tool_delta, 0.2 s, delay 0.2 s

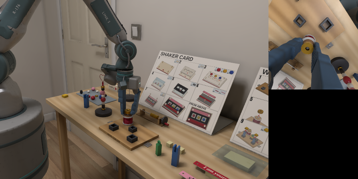R -32 377 838, 0 100 -1, -94 0 33, 28. Base. Camera 1245, 1 32 95, 100 -2 0

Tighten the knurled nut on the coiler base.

R488495501500498586472 B500500500
